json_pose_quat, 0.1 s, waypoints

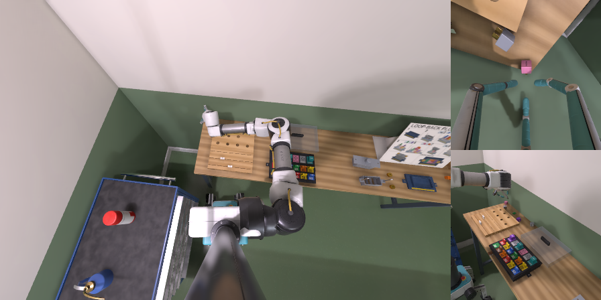R 700 120 79, 58 19 -79, 11 95 31, 44, tips 0 -28 200, 25 14 199, -24 14 199. Base. Camera 36 -5 1105, 36 0 -93, -1 -100 0
{"arm": {"position": [0.700, 0.120, 0.079], "rotation": [0.295, 0.100, 0.941, 0.131], "gripper": 0.044, "thumb": [0.000, -0.028, 0.200], "index": [0.025, 0.014, 0.199], "middle": [-0.024, 0.014, 0.199]}, "base": [0.000, 0.000, 0.000]}

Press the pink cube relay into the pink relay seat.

{"arm": {"position": [0.700, 0.121, 0.048], "rotation": [0.296, 0.102, 0.941, 0.131], "index": [0.025, 0.014, 0.200]}, "base": [0.000, -0.001, 0.000]}
